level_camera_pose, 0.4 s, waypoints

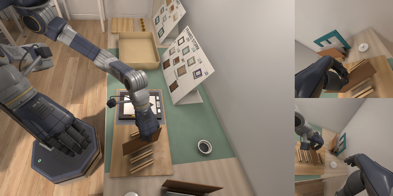R -180 411 189, 0 100 0, 89 0 -45, 96, tips 15 -12 123, 21 106 124, 4 106 125, -13 107 122, -28 104 102. L 28 612 275, 0 100 0, -45 0 89, 0, tips 15 -41 124, 23 -54 125, 7 -53 126, -9 -40 58, -21 -40 53. Base. Camera 765, 6 79 61, 100 -8 0
R455603297500600500589500455096t500500500i500500500m500500500r500500500l500500500 L507653319500600500455500589000t500500500i500500500m500500500r500500500l500500500 B500500500

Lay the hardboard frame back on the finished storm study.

L506645334503600492463509593000t502482493i499507497m499510495r499499498l500499499
